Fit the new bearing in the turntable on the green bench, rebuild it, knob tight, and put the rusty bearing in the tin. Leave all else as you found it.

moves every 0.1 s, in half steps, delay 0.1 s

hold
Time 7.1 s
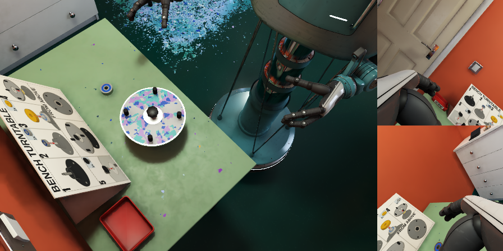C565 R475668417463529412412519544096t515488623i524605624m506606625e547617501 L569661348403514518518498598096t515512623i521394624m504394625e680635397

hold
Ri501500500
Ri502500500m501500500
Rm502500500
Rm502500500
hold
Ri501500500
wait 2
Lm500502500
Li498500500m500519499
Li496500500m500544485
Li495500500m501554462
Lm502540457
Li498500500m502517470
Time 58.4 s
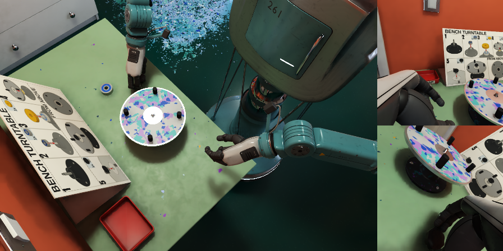C565 R465717397503599510470510405044t514516624i524576625m507576625e471621471 L524687326450571550571500570017t515476624i515431625m506457574e638658309

hold
R500482500 L493500512500494500500
R500462500t500504500i500497500m500497500 L483500527500486500500
R499446497500502500500t500506500i500495500m500495500 L473500547500478500500
R498438495496506498500i500495500m500495500 L464502558500472500500
R494424485491514495500t500501500i500498500m500498500 L457502568501466503500
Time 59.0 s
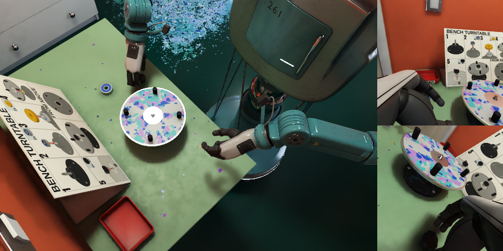C565 R465710397503599510470510405039t515520624i524574625m507574625e471617474 L521687331446571546565500576017t515476624i515431625m506457574e635664318

R493414476485526490500t500505499i500498500m500497499 L454500573501462503500e445542636
R490414463476542485500t500501500i500498500m500498500 L458500568500464500500e445524607
R488422450469554481500t500504500m500498500 L464500558500470500500e450512580
R487450441462564477500t501510498i499494499m499495499 L473500542500480500500e465506561
R486478433458570477500t500502500i500499500m500499500 L482500529500486500500e476502544
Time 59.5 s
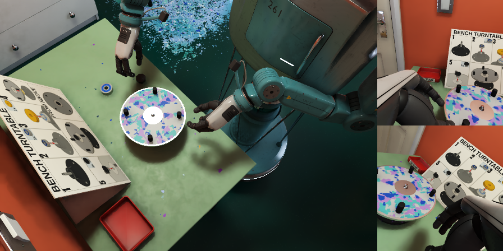C565 R463689388513599490444499417030t515524624i524570625m507570625e473611479 L509687347434570528539500592017t515476624i515431625m506457574e621673347

R488498430456574476500t499497500i500501500 L491500513e489500524
R488504430456576476500t499494501m500502501 Le498500508
R490504435458570477500
R492504443463560480500 L500500500
R495504459474546486500
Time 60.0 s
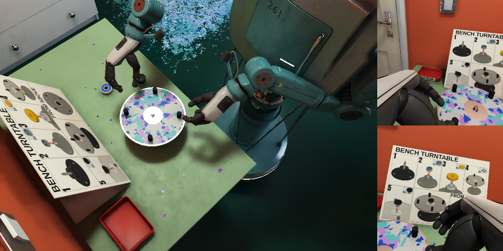C565 R460686369512583445405495471029t515525624i524569625m506569625e473625472 L507687351432570524533500594017t515476624i515431625m506457574e618674353

R496504473482530490500
R499502486491516495500
hold
hold
hold
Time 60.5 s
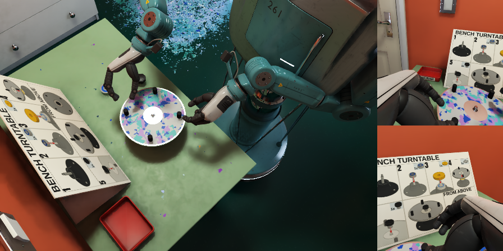C565 R459686362503573432400500496030t515524624i524569625m506569625e475634466 L506687351432570524533500594017t515476624i515431625m506457574e617673353

Ri500502501m500500499
Rt500491502i499511503m499491494
Rt500481502i497523502m499478478
Rt500471500i495526499m500477462
Rt501476498i495521497m500487462
Rt500482497i496514497m500496475
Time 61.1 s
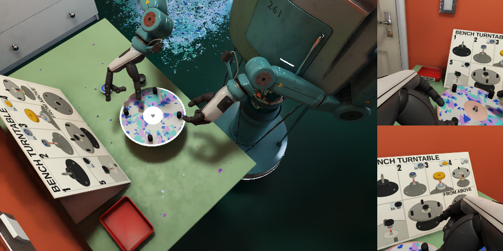C565 R459686362503573432400500495055t515500626i520595627m505545594e475634466 L507687351432570524533500594017t515476624i515431625m506457574e617673353

Ri496507498m501500488
Ri497503499m501499494
hold
R501504498t500508501i499494501
R500508496t500513501i500488501
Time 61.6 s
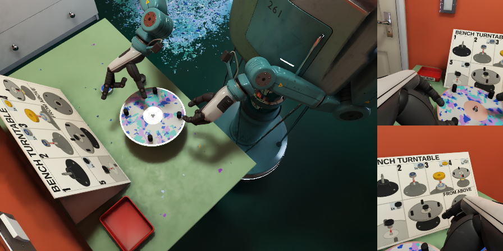C565 R459686362503573432400500495070t515489623i515604624m506543574e475634466 L507687351432570524533500594017t515476624i515431625m506457574e617673353

R501514494t500515501i500488501
R502518492t500513500i500492499
R500520491t500512500i500492499
R500522491t500514500i500490500
R501522489t500513500i500488500
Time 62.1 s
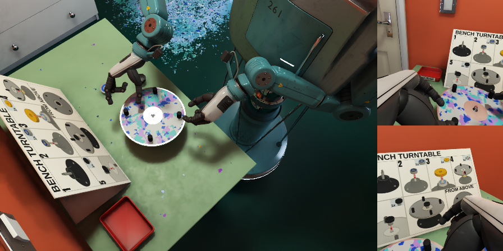C565 R459690360503573432400500495040t515510624i515586625m507543574e476636464 L507687351432570524533500594017t515476624i515431625m506457574e617673353

R501520489t500510500i500488500
R500516491t500508500i500489500 L497508501
R500514491t500502499i500496499 L489524503
R500512491t500498500i500498500 L483536507
R499512493t500498500 L480538507
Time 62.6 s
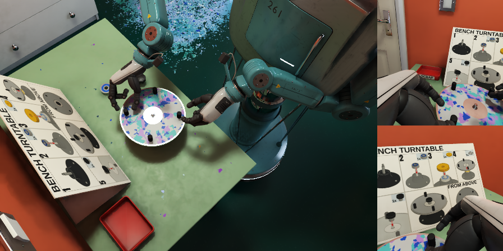C565 R459695357503573432400500495020t515523624i515572625m507543574e477640461 L505690351432570524533500594017t515476624i515431625m506457574e617673354

R501512494t501504500i501494500m500500499 L480534507t501494500i500504500
R501510494t500502500i500498500m499500500 L481528506
R500506496t500505500i500495500 L486518504i500504500
Rt500504500i499496500m500500501 L495508502t500499500i500501500
Rt500504500i500495500 Lt500495499i500505499m500500499
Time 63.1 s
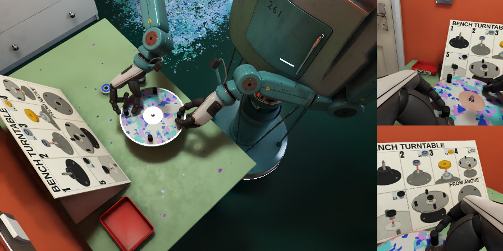C565 R459698356503573432400500495015t515525624i515567625m506543574e478642459 L501698353432570524533500594010t515470624i516435625m506457574e614673356

Rt500504500i500496500 Lt500499500i500502500m499500500
Rt500504500i500495500 Lt500497500i500504500m500500501
Rt500504500i500495500 Lt500498501m500500501
Rt500504500i501494500 Lt500497500i500504500
Rt500504500i501494500 Lt499496500i500504500
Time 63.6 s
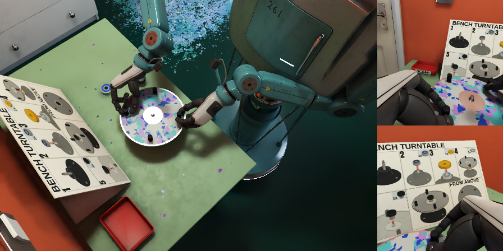C565 R459698356503573432400500495006t515531624i515560626m506543574e478642459 L501698353432570524533500594004t516467625i516439625m506457575e614673356

Rt500504500i500499499 Lt499500500i500504500
Rt500504500i500500499 Lt500495499i500504499m500500499
Rt500505498i501491497m500500499 Lt502488496i502510496m500500497
Rt501511496i503483495m500500497 Lt502481493i503516493
Rt502516494i504478492 Lm500500497
Rm500500497 Lt502482494i503517494m500500497
Rt501517494m500500497 Lm500500497
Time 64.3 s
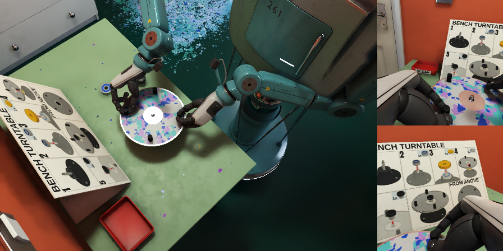C565 R459698356503573432400500496001t516534624i517557626m506543572e478642459 L501698353433570524533500594001t515465624i516442625m506456572e614673356

Rm500500497 Lm500500497
Rm500500497 Lm500500497
L498498499499500502500
Rm500500497 Lm500500497
hold
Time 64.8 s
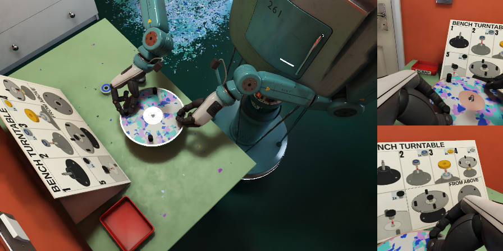C565 R459698356503573432400500496001t517534624i519557626m506543567e478642459 L501698353432570524533500594001t515465624i517442625m506456567e614673356

R501494498t501517494m500500497 L500494500i502516493m500500497
R501482498 L500484500e497500494
R500472500499498502500 L498474499e495500493
R502470501m500501499 L498470499t503481493i503515494m500499499e495500497
R502472501 L500468500e493500501
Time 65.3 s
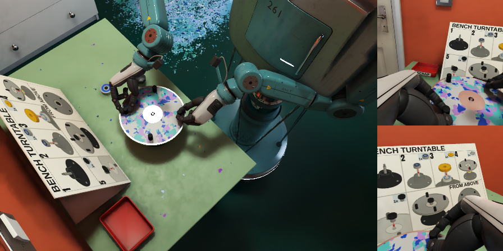C565 R459694356503573432400500495001t517534624i519557626m506543564e477641459 L501695353432570524533500594001t515465624i516442625m506456564e614673355

R501472498 L500470500e493500501
R500468500 L499468502e493498501
R500464500 L499464502
R511466492e489486494 L509466491
R530476478t502517494i500481492m500501499 L527474476
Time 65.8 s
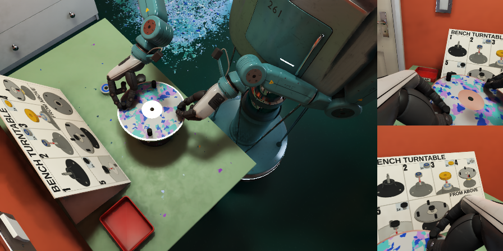C565 R459686356503573432400500495001t517534624i519557626m506544563e475637461 L501686353432569524533500594001t515465624i517442625m506455563e612673355

R552488458 L550486459e544502453
R573498444 L571498445e567498427
R584504436 L583506436e585492439
R588508434 L586508433t504482494e595484454
R584516436 L583514436e594476456
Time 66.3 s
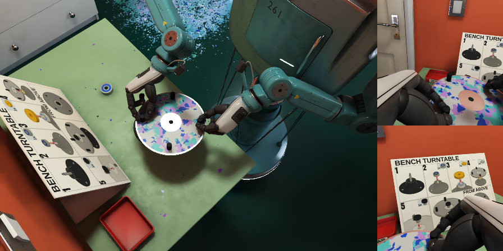C565 R476685343503573432400500495002t516534624i517557626m506545562e477644448 L517685340432570524533500594001t515465624i517442625m506455563e626673344

R578528440 L575528441e590470455
R570544447 L567542448e581466464
R559554454 L557554453e568468475
R553562461 L551562460e556472485
R551566464 L548566462e546476491
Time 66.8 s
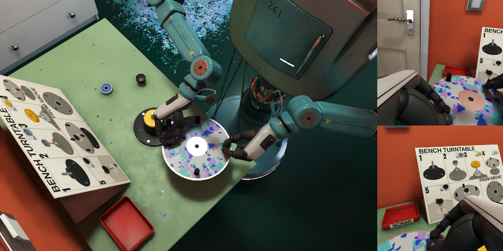C565 R493695329503573432400500495002t516534624i517557626m506545562e488655431 L535695326432569524533500594001t515465624i517442625m506455563e648665334

R545566467 L543564466e533482497
R536562476 L532560474e519490506
R524554486 L520552484e508498511
R510542494 L508540493t505482493e499504515
R504534500 L503532499e494506515
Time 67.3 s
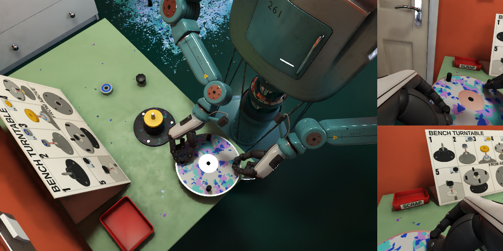C565 R502711322503573432400499495002t516534624i517557626m506545562e499661422 L544711319432569524533500594001t515465624i517442625m506455563e655661334

R502526501 L500524500e493506512
R502516501t502509497i501490497 L500516500t502491497i501508497e494506506
Rt500499500i500499500 Lt499500500i500501500
Ri500501500 Lt500501500i500499500
Rt500498500i500501499 Lt500501500i500499500
Rt500498500i500501499 Lt500502500i500498500
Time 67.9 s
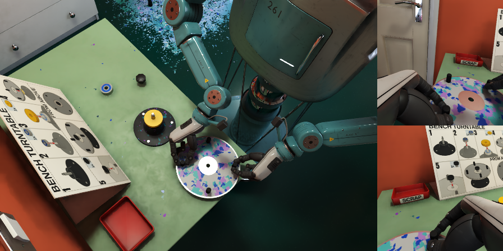C565 R503715322503573432400500495004t516533624i517560626m506545562e501662421 L544715319432569524533500594004t515467624i517440625m506455563e654663336

R499502502t500497500i500501499 Lt500502500i500498500
Rt500494500i499507499m500499504 L500500500t500506500i499494500m500501504
Rt500496500 Lt500505500i499495500
Ri499504500m500499508 Lm500502505
Lt500501500m500500506
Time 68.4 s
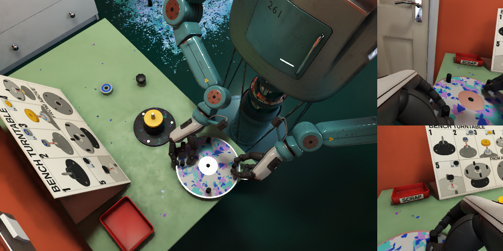C565 R503715322503573432400500495012t516528624i516566625m506544565e501662421 L544715319432569524533500594011t515472624i516435625m507456566e654663336

Rm500500503 Lm500500505
R500500500t499500500m500500502 Lm500499504
Rm500500502
Li499500500m500500502
Rm500500502
R501492503
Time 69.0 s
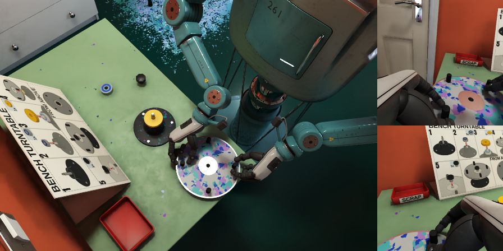C565 R503715322503573432400500495013t515528624i516567625m507544572e501662421 L544715319432569524533500594013t515473624i516434625m507456573e654663336

R500476509m500500502
R499460515t500493500i499506500 L503492499t500505500i500495500
R497450519t500487500i499512500e474488518 L508476498t500511500i500489500
R496460516t501486500i500514500 L511472497t500512500i500488500e514484474
R499480506t500490500 L505484498e506482455
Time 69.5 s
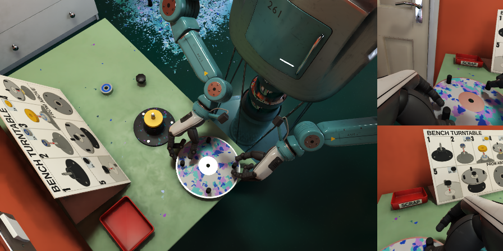C565 R502708325503573432400500495022t515522624i515573625m507544575e497661424 L545713319432569524533500594020t515477625i515428626m507457574e656662335

Li500497500e495482443
Ri500501500 Le489482440
Le487480441
Le484480441
Le481478442
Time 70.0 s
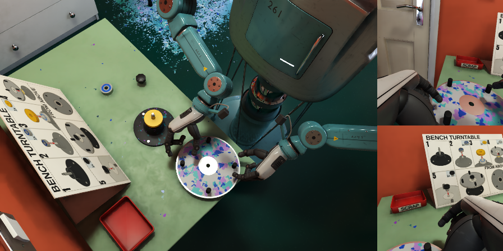C565 R502705326503573432400500495036t515512624i515582625m507544575e496660425 L545711319432569523533500594032t515485624i515421626m507457574e655657322

Le478478445
Le474478447
L500500500e472478451
Le470478454
Le469478456
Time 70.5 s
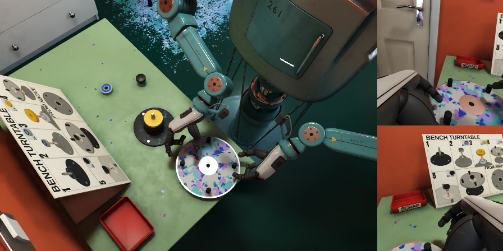C565 R502705326503573432400500495036t515512624i515582625m507544575e496660425 L545711319432569523533501594032t515486624i515421626m507457574e649651307

R496492507 L500494500t500503500i500497500e473480462
R484466525 L501474503500498500500t500509500i500491500e486480475
R472444544500502500500 L490460510500496500500t500510500i500490500e491492488
R462436557 L456466531502494501500
R456440565500504500500 L424478548502490501500
